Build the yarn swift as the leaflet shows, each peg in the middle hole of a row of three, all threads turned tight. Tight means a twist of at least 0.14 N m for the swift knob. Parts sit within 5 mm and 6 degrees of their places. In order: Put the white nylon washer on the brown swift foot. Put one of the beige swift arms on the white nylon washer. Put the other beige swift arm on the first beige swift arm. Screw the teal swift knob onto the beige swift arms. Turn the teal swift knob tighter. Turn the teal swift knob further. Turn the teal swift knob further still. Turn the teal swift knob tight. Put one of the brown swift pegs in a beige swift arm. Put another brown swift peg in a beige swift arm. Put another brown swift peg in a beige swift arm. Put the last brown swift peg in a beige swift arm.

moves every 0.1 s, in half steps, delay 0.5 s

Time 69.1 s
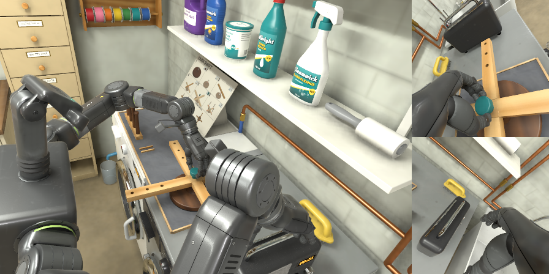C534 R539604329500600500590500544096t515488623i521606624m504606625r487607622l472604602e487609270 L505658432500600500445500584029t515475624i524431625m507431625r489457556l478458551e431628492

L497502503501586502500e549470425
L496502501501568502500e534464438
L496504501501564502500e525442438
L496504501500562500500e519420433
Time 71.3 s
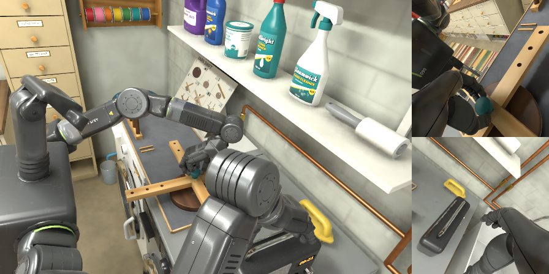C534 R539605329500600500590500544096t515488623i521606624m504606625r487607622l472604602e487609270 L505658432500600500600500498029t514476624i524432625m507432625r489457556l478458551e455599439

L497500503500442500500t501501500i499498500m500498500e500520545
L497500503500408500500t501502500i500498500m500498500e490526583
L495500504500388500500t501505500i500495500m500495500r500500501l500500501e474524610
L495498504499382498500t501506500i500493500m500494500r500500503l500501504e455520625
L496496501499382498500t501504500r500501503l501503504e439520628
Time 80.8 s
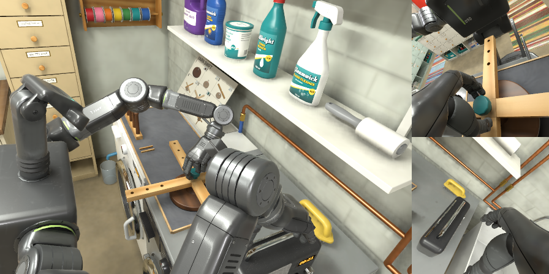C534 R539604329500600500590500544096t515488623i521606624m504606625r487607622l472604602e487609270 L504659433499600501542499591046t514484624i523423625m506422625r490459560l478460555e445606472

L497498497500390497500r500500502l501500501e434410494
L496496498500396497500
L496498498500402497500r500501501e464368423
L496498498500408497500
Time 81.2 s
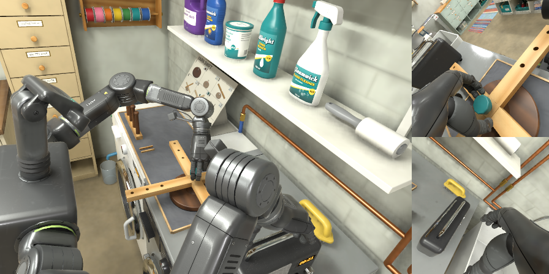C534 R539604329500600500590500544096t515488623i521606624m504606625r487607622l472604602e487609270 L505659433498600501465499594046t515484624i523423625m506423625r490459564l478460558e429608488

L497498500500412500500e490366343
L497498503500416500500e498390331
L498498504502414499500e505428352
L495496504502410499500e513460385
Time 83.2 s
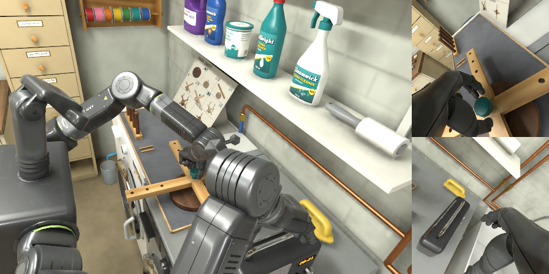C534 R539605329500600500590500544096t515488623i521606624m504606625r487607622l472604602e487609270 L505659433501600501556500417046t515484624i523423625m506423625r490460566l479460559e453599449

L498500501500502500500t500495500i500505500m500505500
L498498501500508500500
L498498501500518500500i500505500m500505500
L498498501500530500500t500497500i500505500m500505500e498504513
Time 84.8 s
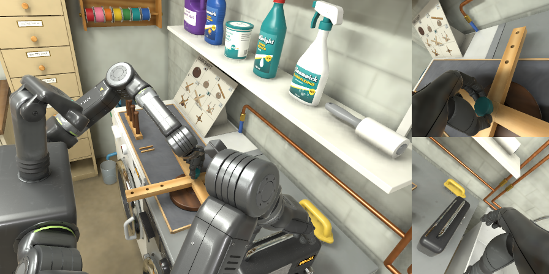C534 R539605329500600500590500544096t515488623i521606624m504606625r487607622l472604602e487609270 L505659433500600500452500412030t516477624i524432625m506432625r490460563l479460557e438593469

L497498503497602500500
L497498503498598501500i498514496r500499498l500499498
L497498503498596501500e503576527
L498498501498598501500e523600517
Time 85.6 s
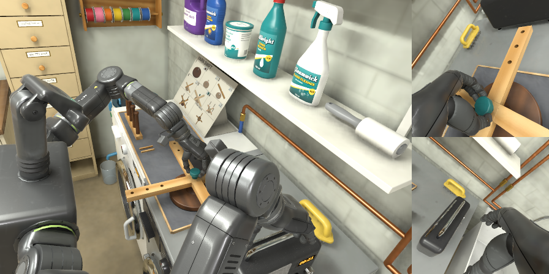C534 R539605329500600500590500544096t515488623i521606624m504606625r487607622l472604602e487609270 L505659432500600500408500538029t516476624i524432626m506432625r490459558l478459552e423613494

R496496501 L495500504500618503500e578504431
L497500503500618503500
L497498503500618503500e583478406
L497500503500604503500e565468414
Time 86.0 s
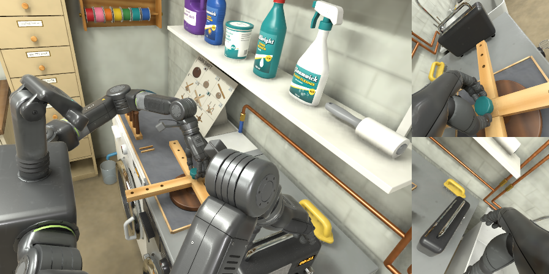C534 R539605329500600500590500544096t515488623i521606624m504606625r487607622l472604602e487609270 L505659432500600501461499592029t516476624i525432626m506432625r490458557l478458551e433630492

L497498503501582502500e546456428
L497498503501568502500e534450436
L497500503501562502500e523430435
L497500503503562503500e516412422
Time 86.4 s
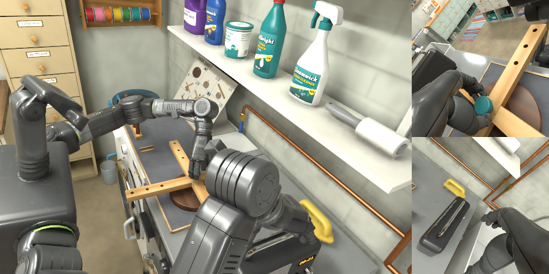C534 R539604329500600500590500544096t515488623i521606624m504606625r487607622l472604602e487609270 L505659432501600500529500596029t516476624i525432626m506432625r490457556l478458551e447630477

Re500500500 L497498503503560500500e514410413
Re499500498 L497498503503558500500e512422404
L497498503502560499500e506432401
L497498503500562500500e508452406
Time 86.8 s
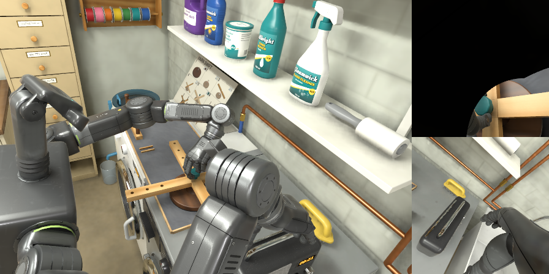C534 R539605329500600500590500544096t515488623i521606624m504606625r487607622l472604602e487609270 L505659432500600499578500562029t515476624i525432625m506432625r490457556l478458551e454620465

L497498503500562500500e503468425
L498498504500544500500
hold
L497498503
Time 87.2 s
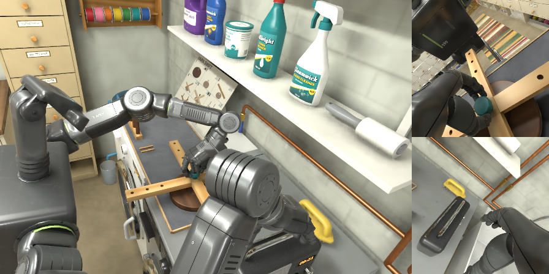C534 R539605329500600500590500544096t515488623i521606624m504606625r487607622l472604602e487609270 L505659432500600500595500532029t515476624i525432625m506432625r490457556l478458551e456604448

hold
Lt504475493i497514496m500513495
Lt502486497i498508498m500507498
L498498501502496499500t500499500i500501500m500501500
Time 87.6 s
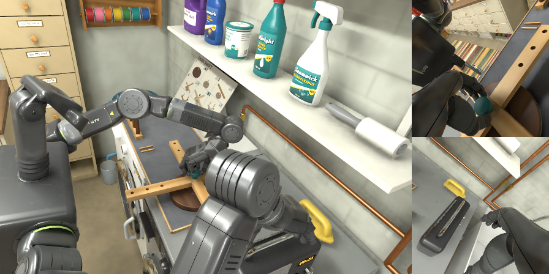C534 R539604329500600500590500544096t515488623i521606624m504606625r487607622l472604602e487609270 L505659433500600500600500497029t514476624i524432625m506432625r490457556l478458551e456599439

L498498501502490499500t500501500i501499500m500499500
L498498501500482500500t500501500i501498500m500498500
L496500501500460500500t501501500i500498500m500498500e501516531
L496500501499426498500t501502500i500498500m500498500e498524568
L496498501499398498500t501506500i500493500m500494500r500502502l500501502e484524597
L496496501500384500500t501505500r500502506l500501503e469524613
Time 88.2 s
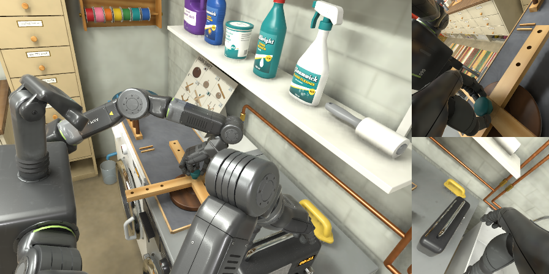C534 R539604329500600500590500544096t515488623i521606624m504606625r487607622l472604602e487609270 L505659433500600501600500498032t513478624i524432626m506431626r490457556l478458551e456599439

L496498501498380501500t501503500i499495500r500500505l501503504e454530626
L497496500499380498500r500501503l501501505e438528629
L497494500499382498500r500500502l500500503e425530624
Re500500500 L496494498499382498500r500500502l500500503e420536612
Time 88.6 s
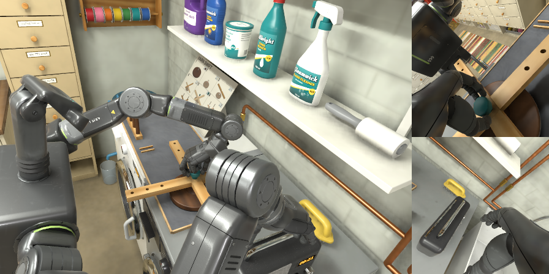C534 R539604329500600500590500544096t515488623i521606624m504606625r487607622l472604602e486609270 L505660433500600501595500532036t514480624i524429626m506428626r490457556l478458551e454603450

L496496498499382498500r500499503e419532595
L497496500499380498500r500500502l500500502
L497494500497382497500r500500502
L497494500497388497500
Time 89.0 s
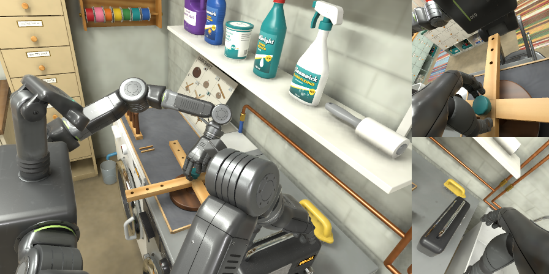C534 R539604329500600500590500544096t515488623i521606624m504606625r487607622l472604602e486609270 L505660433499600502544499590046t515484624i524423626m506423626r490459562l479461556e443607474

L497496497499392496500r500501501e441404485
L497496497500400497500
L496496498499406498500e471370419
L497498500500410500500
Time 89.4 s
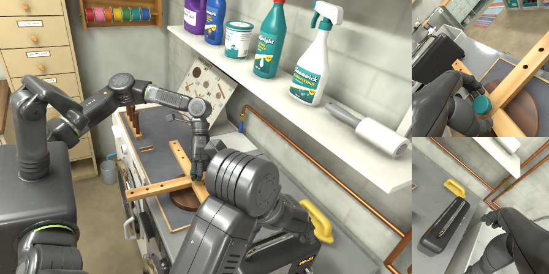C534 R539604329500600500590500544096t515488623i521606624m504606625r487607622l472604602e486609270 L504660433498600501467498594046t515484624i523423626m506423626r490459564l478461559e428608489

L497498500500410500500
L497498500500408500500
L497496503502406499500e509424335
L498496504502402499500e519464379
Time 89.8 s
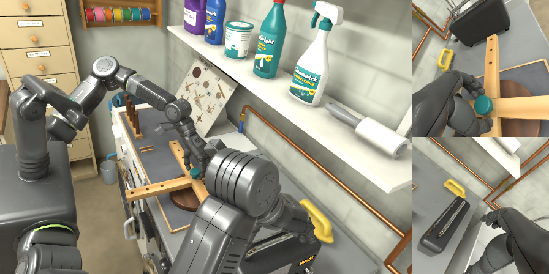C534 R539604329500600500590500544096t515488623i521606624m504606625r487607622l472604602e486609270 L504659433499600500414499550046t515484624i523423626m506423626r490460566l478461559e419588482

L498498504502398499500e533498434
L500498503499388498500e551520471
L498498501500384500500e568540493
L497500497500382500500e583558507
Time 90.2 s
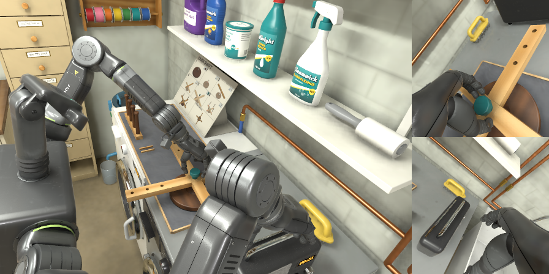C534 R539605329500600500590500544096t515488623i521606624m504606625r487607622l472604602e486609270 L504659432499600499400499492046t515484624i523423626m506423626r490460566l478461559e419567452

L497500497500382500500e590574514
L496500498498380501500e592588520
L496500498498380501500e591602521
L494500500498382501500e582610524
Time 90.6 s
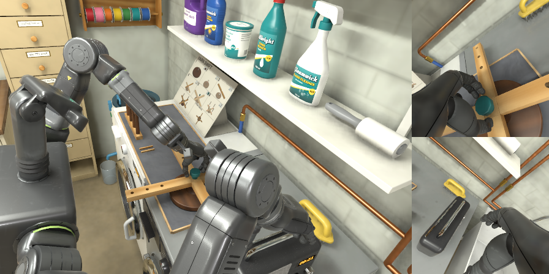C534 R539604329500600500590500545096t515488623i521606624m504606625r487607622l472604602e487609270 L505659433501600499429500430046t515484624i523423626m506423626r490460566l478461559e427569444

L496500501498394501500e569608521
L494500502497412503500
L494500502497440503500
hold
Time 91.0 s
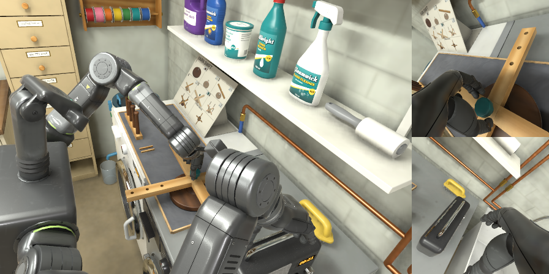C534 R539605329500600500590500544096t515488623i521606624m504606625r487607622l472604602e486609270 L505659433502600500500500400046t515484624i523423626m506423626r490460566l478461559e444584447

hold
hold
L498500501500500500500
Lt500497500i500504500m500504500
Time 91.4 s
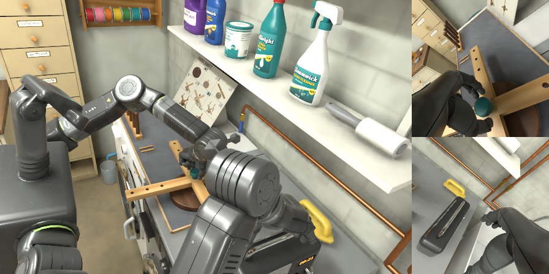C534 R539605329500600500590500544096t515488623i521606624m504606625r487607622l472604602e486609270 L505659433501600501562500421046t515484624i523423626m506423626r490460566l478461559e453599449

L498498501500506500500t500495500i500505500m500506500
L497498500500514500500t500495500i500506500
L497498500500526500500t500496500i500506500m501506500e497500508
L497498500500542500500t500496500i500506500m501506500
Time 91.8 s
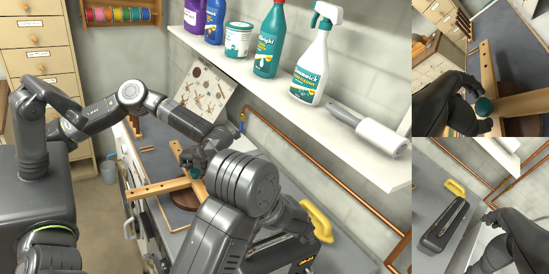C534 R539604329500600500590500544096t515488623i521606624m504606625r487607622l472604602e486609270 L504659433501600500567500426046t515484624i523423626m506423626r490460566l478461559e453600449

L498498501500570500500t500501500i500506500m500506500e476472518
L498496501500598500500t500495499i500503499m500503499
L497498500500612500500t501485497i499507498m500507497r500500498l501500498
L497498500500614500500t502475493i499510496m500510495r500500497
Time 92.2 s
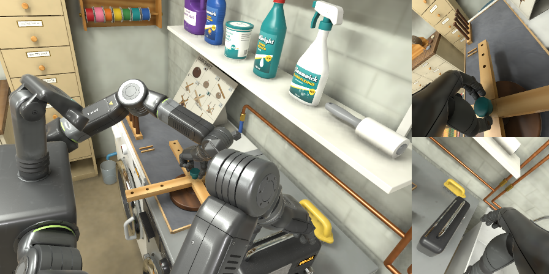C534 R539605329500600500590500544096t515488623i521606624m504606625r487607622l472604602e486609270 L505659433501600501560500420035t515479624i523430626m506429626r490460566l478461559e453600450

L498498501500614500500t502474492i498512496m499512495l501500497
L498498501500616500500t501474492i498513496m499513495r500500497
L497496503499616498500r500500497l500500498
L497498503499614498500l500500498e435522589
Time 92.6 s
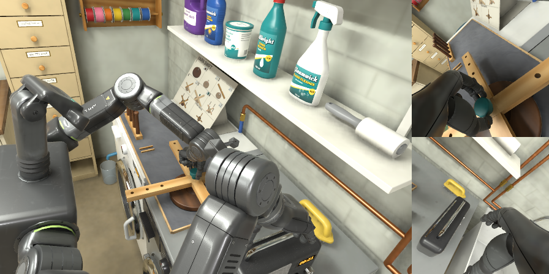C534 R539604329500600500590500545096t515488623i521606624m504606625r487607622l472604602e486609270 L505659433500600500516500401032t515479624i524432626m506432626r490460566l478461559e447594456

L497498503500614500500r500500497l500499498
L496498501500614500500
L497498503500610500500r500499497l500499498e449552569
L497498503497604500500
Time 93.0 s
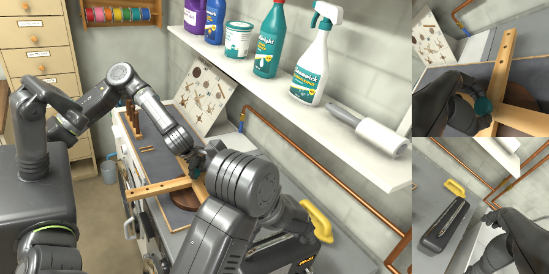C534 R539604329500600500590500544096t515488623i521606624m504606625r487607622l472604602e486609270 L505659432500600500434500425029t516477624i523432625m506432625r491460561l479460556e437595473

L497498503497598500500
L497498503497598500500i499514496r499499499l500499498
L497496503500598500500e518596521
L497496503498600501500e541616507
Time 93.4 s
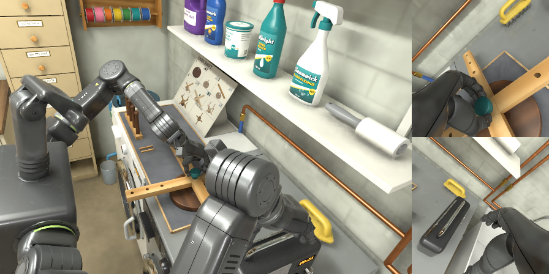C534 R539605329500600500590500544096t515488623i521606624m504606625r487607622l472604602e486609270 L505659432500600500400500491029t516476624i523432625m506432625r491460558l479459554e426603488

L498498504497604503500t499475492r500499499
L498498504498610501500
L497498503498614501500
L497498503498616501500
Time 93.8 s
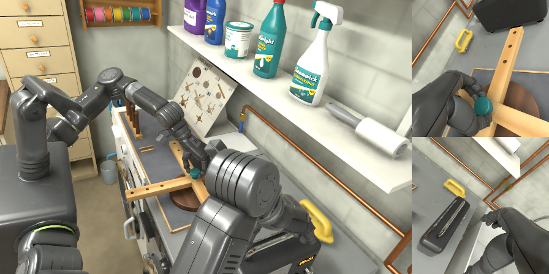C534 R539604329500600500590500544096t515488623i521606624m504606625r487607622l472604602e486609270 L505659432500600501416499554029t516476624i524432625m506432625r490459557l478458551e424616495

L498498504498618501500e581496423
L498498504500618503500
L497498503501610502500e572468410
L497498503501592502500e558460420
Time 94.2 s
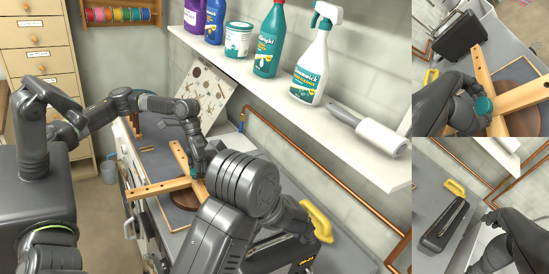C534 R539604329500600500590500544096t515488623i521606624m504606625r487607622l472604602e486609270 L505660432500600501463499593029t516476624i524432625m506432625r490458556l478458551e435630490

L497498503501574502500e540450433
L498498501501564502500e528440435
L497498500501562502500e520420429
L497498500503562500500e514408419
